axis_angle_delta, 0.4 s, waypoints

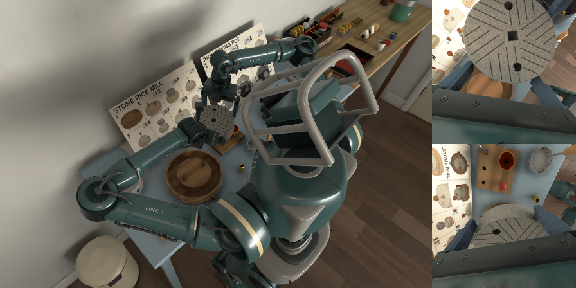R 424 -107 253, -3 4 -100, -91 -41 1, 110. L 371 7 238, 24 -53 -81, -91 -42 0, 110. Base. Camera -100 427 1032, 43 -42 -80, -69 -72 1

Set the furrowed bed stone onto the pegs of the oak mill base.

right position: -0.7 1.2 0.5; rotation: 0.94 0.27 0.20 2.7
left position: 0.5 -1.0 0.9; rotation: -0.84 -0.54 0.02 3.1; gripper: 11.0
base: 0.1 0.7 0.0
